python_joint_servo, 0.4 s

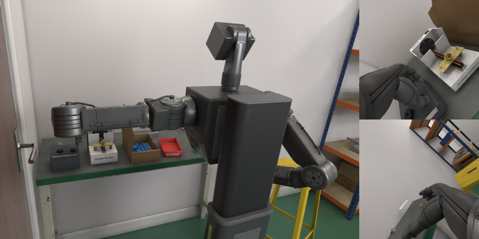R joints -57 15 -7 129 64 43 34, 288 -261 90, 96 28 6, 28 -96 4, 81, tips 13 -10 103, 18 89 104, 3 90 105, -11 90 102, -24 88 86. L joints 98 93 -112 100 88 -39 -2, 461 483 117, 0 0 -100, -99 16 0, 30, tips 13 -18 104, 20 -62 106, 5 -59 105, -8 -35 49, -18 -34 44. Torso joints 715. Base. Camera -693 540 653, 85 -41 -34, -40 -91 8
right.servo_j([-0.991, 0.267, -0.116, 2.247, 1.111, 0.744, 0.600])
right.gripper.move(0.081)
right.move_thumb(0.013, -0.010, 0.103)
right.move_index(0.018, 0.089, 0.104)
right.move_middle(0.003, 0.090, 0.105)
right.move_ring(-0.011, 0.090, 0.102)
right.move_little(-0.024, 0.088, 0.086)
left.servo_j([1.704, 1.617, -1.950, 1.746, 1.536, -0.685, -0.034])
left.gripper.move(0.030)
left.move_thumb(0.013, -0.018, 0.104)
left.move_index(0.020, -0.062, 0.106)
left.move_middle(0.005, -0.059, 0.105)
left.move_ring(-0.008, -0.035, 0.049)
left.move_little(-0.018, -0.034, 0.044)
torso.move(0.715)
base.move(0.000, 0.000, 0.000)

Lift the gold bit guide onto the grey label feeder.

right.servo_j([-0.989, 0.267, -0.118, 2.244, 1.109, 0.746, 0.601])
left.servo_j([1.675, 1.505, -1.902, 1.926, 1.347, -0.723, 0.245])
left.gripper.move(0.029)
left.move_index(0.020, -0.061, 0.105)
left.move_middle(0.005, -0.060, 0.105)
left.move_ring(-0.008, -0.034, 0.053)
left.move_little(-0.018, -0.033, 0.049)
